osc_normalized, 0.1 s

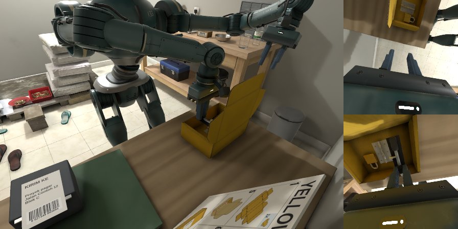R 477 22 918, 0 0 -100, 2 -100 0, 12. L 522 308 1055, -3 -31 -95, -100 -2 4, 36. Base. Camera 797 -393 1286, -61 53 -59, 64 77 3

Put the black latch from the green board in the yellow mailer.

[0.000, 0.000, -0.104, 0.000, 0.000, 0.000, 1.00, 0.000, 0.000, 0.000, 0.000, 0.000, 0.000, 0.35, 0.000, 0.000, 0.000]
